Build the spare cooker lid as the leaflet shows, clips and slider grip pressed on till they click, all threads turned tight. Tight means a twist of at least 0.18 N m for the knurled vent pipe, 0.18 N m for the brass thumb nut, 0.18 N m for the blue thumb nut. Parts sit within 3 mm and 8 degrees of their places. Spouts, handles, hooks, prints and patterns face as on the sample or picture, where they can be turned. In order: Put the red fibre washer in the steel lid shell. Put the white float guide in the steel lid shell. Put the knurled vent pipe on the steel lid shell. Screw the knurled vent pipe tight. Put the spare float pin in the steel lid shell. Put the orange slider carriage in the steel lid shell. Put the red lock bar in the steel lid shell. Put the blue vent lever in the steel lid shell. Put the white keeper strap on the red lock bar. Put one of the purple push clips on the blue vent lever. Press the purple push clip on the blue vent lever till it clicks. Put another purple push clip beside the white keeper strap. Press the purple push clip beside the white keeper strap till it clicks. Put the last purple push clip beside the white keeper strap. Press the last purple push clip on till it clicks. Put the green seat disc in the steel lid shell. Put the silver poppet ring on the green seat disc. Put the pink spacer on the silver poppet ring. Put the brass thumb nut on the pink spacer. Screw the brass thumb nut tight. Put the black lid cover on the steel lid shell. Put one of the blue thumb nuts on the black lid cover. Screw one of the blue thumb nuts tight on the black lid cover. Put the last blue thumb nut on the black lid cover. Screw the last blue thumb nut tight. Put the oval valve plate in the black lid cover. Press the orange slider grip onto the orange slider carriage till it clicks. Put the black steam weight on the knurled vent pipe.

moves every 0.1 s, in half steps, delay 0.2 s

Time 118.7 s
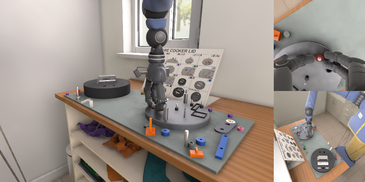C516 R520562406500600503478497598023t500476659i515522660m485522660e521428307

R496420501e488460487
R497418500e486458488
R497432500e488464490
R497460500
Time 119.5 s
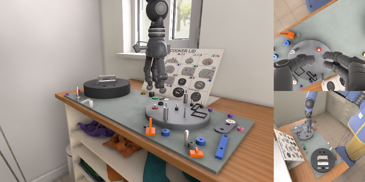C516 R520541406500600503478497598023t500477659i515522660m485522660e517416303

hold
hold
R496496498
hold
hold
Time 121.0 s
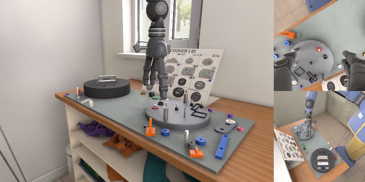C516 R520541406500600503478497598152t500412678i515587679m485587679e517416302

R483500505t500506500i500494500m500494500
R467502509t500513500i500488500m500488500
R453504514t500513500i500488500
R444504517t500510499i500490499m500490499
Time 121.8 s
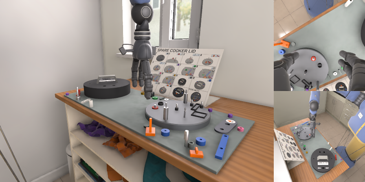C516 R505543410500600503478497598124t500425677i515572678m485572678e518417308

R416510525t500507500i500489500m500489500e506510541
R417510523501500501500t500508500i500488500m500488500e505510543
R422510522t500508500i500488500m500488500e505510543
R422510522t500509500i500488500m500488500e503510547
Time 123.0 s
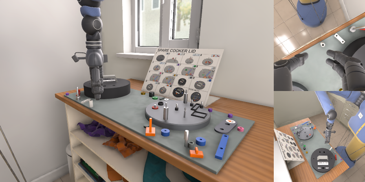C516 R459550423499600504479495598053t500456677i515530678m485531678e519420341

R476508506t500513500i500496500m500496500
R483508505t500513500
R491504503t500502499i500497499m500496499
Rt500503498i500495498m500495498
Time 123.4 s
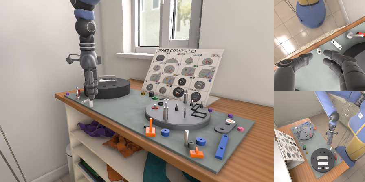C516 R453552425499600504479495598029t500470677i515522678m485522678e518421348

Rt500502499i500499499m500499499
Rt500507499i500497499m500498499
R499502501t500510498i500496499m500496499
R500516500t500509498i500494499m500494499
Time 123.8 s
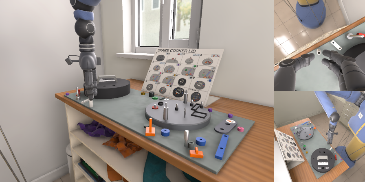C516 R452553425499600504479495598021t500475676i515519677m485519677e518422349

R501528499503498500500t500498501i500503501m500503501
R500530500
R497524500500500500500
R497512503t500498501i500503501
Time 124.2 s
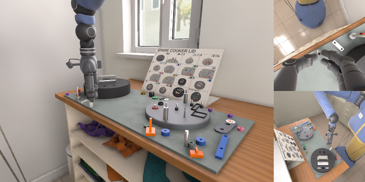C516 R453557425498600505478494597013t500481675i515517677m485517677e519425348

hold
hold
hold
Rt500503500i500496500m500497500
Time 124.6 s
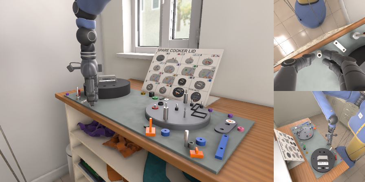C516 R453560425498600505478495597021t500478676i515521678m485521678e520428349

R497498500t500504500i500495500m500496500
Rt500504500i500495500
Rt500504500i500495500m500496500
Rt500504500i500495500m500496500
Rt500504500i500495500m500496500
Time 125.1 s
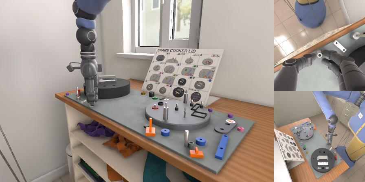C516 R453560425498600505478495597014t500481676i515517678m485518678e520428349

Rt500499500i500499500m500496500
Rm500496500
Ri500500499m500496500
Rm500496500
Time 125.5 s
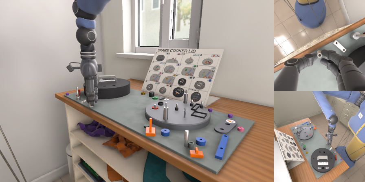C516 R453560425498600505478495597008t500483677i515514679m485513678e520428349

Rm500496500
Rt500502499i500497499m500500499
Rt500505499i500495499m500498499
Rt500508497i500493498m500497498
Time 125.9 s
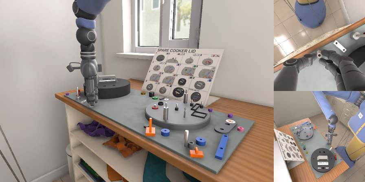C516 R453560425498600505478495597007t500482677i515514678m485509678e520428349

R499496501e500494494
R506488500i500493498m500497499
R517480498i500492497
R543478495
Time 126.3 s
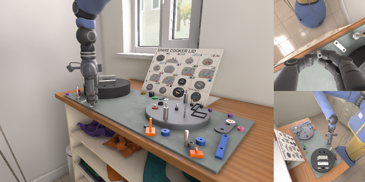C516 R453560425498600505478495597003t500485676i515514678m485506676e519428349

R568480493501500501500
R592482490e511494410
R609484487501500501500e507494408
R618484488503500500500e504496411
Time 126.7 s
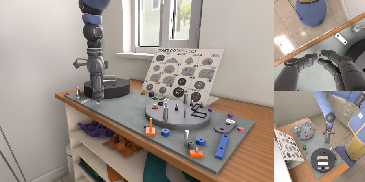C516 R462556424498600506478494597002t500485675i515514678m485505676e520425339

R621482488e502500418
R623482488501500499500e501500428
R622484486501500501500e497500442
R618484488e499500449
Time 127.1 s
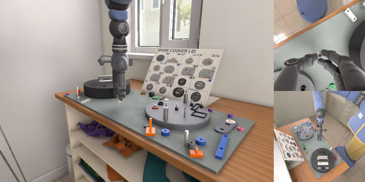C516 R488553421497600507478492597002t500485675i515514678m485505676e521424321

R612484490501502499500e498502463
R598486490501502499500e498500472
R579490491501500499500
R555498494
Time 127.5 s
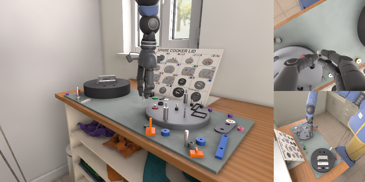C516 R514550418495600509478491597002t500485675i515514678m485505676e520424310

R535506497
R516508499
R501506501
hold
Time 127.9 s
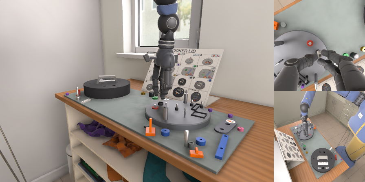C516 R528550416495599509478490597002t500485675i515514678m485505676e520424308

R496500501
hold
hold
hold
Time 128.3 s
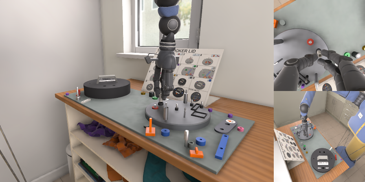C516 R528551416495599509478490597002t500485675i515514678m485505676e521425308

R497500500t500504499i500491496
hold
R496502501
R496502501
R499502501
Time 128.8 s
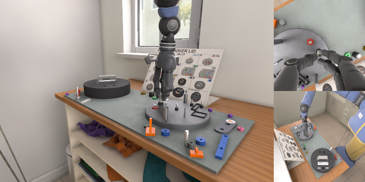C516 R528552416495599509478490597002t500484676i515513678m485505676e521425308

R499502501
R499504501
R497504500
R496506501
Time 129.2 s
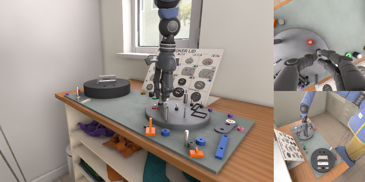C516 R529553416495599509478490597002t500484676i515513678m485505676e521426308

R496506501
R497504500
R499500501
hold
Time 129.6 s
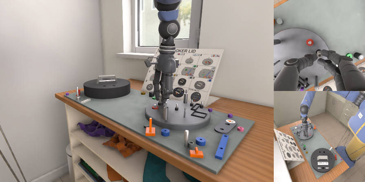C516 R528555416495599509478490597002t500484676i515513678m485505676e521427309

hold
hold
Rt500503499i500496499
Rt500499500i500499500
Rt500498500i500501500m500502500
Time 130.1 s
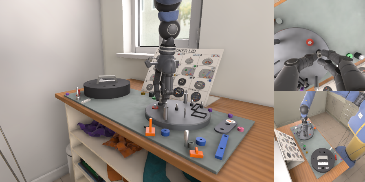C516 R529555416495599509478490597002t500484676i515513678m485505676e521427309

Rt500497500i500503499m500503500
Rt500496500i500504499m500505500
Rt500492500i500509500m500514501
Ri500509501m500515502
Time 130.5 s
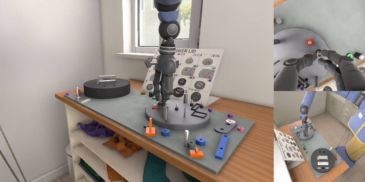C516 R529555416495599509478490597007t500482676i515515678m485506676e521427309

Rm500513502
Rm500508501
hold
R497496500
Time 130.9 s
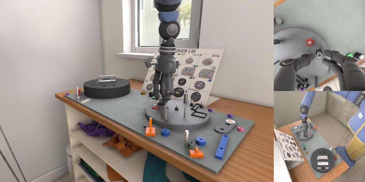C516 R529555416495599509478490597025t500475676i515524678m485521677e521428309

hold
R496486501
R494470503e496482496
R477456508500494500500
R450452517500482500500
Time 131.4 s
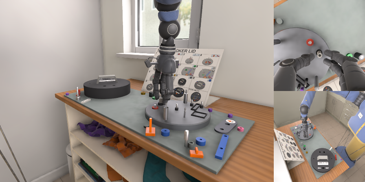C516 R528554416495599509478490597027t500474676i515524678m485524678e521427308

R423460526499470499500
R396474535497462500500e496474548
R379488541496458498500e497476564
R377492542497456497500e495482573
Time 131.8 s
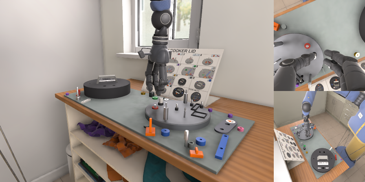C516 R519545419495599509467490594027t500474676i515524678m485524678e520421311

R376494540499454499500e495486571
R376496540499456499500e492488579
R376496540497456500500e491488586
R374496542499456501500e485488592
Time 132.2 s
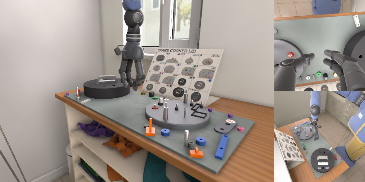C516 R493544428495600505438493578027t500474676i515524678m485524678e518415326

R374494542500456500500
R376494540500456497500
R376494540499456499500
R376496540500458500500e463488604
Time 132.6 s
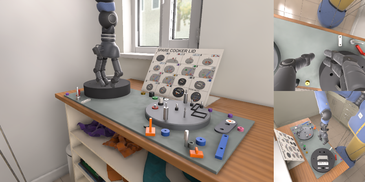C516 R467543437495600502416494553027t500474676i515524678m485524678e515411347

R386496537500460500500
R403496531501466499500
R426502523501474499500
R447508517500482500500
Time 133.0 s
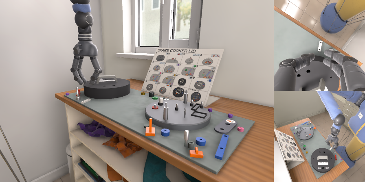C516 R441542446496600500403496524027t500474676i515524678m485524678e506408371

R469508510499490501500
R486504505
R496500501501500501500
hold
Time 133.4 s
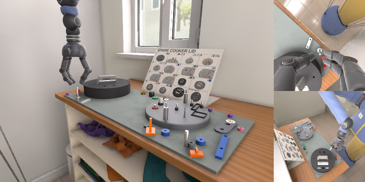C516 R429544450497600500400497509027t500474676i515524678m485524678e501409383

hold
hold
hold
R499500501
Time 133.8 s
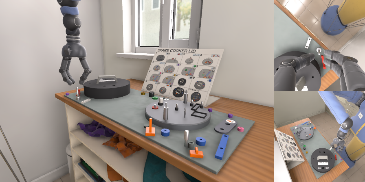C516 R429544450496600500401496509027t500474676i515524678m485524678e502409383

hold
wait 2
R496514501
R497530503
R499546501e504532516
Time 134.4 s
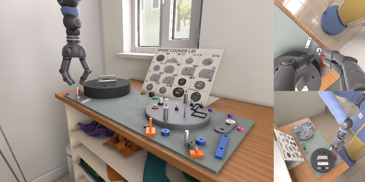C516 R429544450496600500401496509027t500474676i515524678m485524678e502409383

R500554503
R497556503
R496548501
R497534500
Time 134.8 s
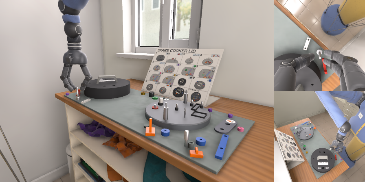C516 R429554450496600500401496509027t500474676i515524678m485524678e502416386

R497520500
R497508500
hold
hold
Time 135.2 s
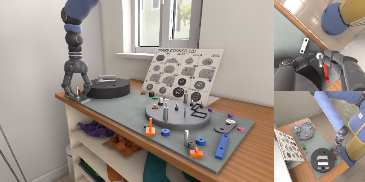C516 R429562450496600500401496509027t500474676i515524678m485524678e503423389

hold
Rt500504501i500495500m500496501
hold
Rt500504500i500495500m500496500
Rt500506500i500495500m500494500
Rt500506500i500495500m500494500
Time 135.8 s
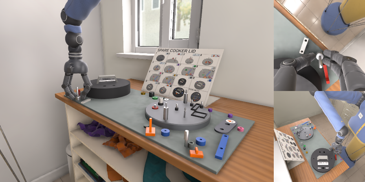C516 R429562450496600500401496509022t500477677i515521678m485522678e503423389

Rt500502500i500494500
Rt500503499i500497499m500498499
Rt500506497i500495498m500496498
Rt500511496i500494497m500494497
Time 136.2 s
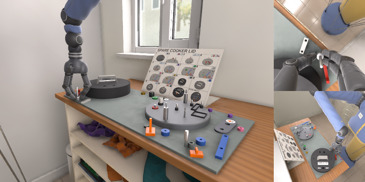C516 R429562450496600500401496509016t500480678i515518679m485518679e503423389

Rt500511495i500493497m500493497
R500492500t500511496i500492497m500492497
R501478499500498500500
R517470492500482500500e504468475
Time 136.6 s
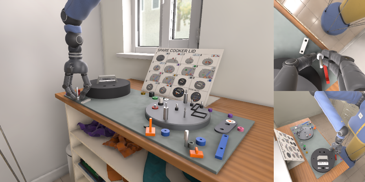C516 R429562450496600500401496509014t500481677i515517678m485517678e503423389

R543468479499454499500
R564472469499434499500
R575482465500426500500
R576488464500424500500e517472434
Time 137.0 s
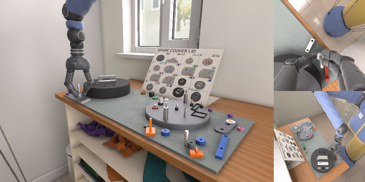C516 R434557448496600499400496493013t500481676i515517678m485517678e504416384

R577490465500422500500e513468435
R577490465499420499500e510470441
R577492462499420499500e510472441
R579492461499420499500e509472439
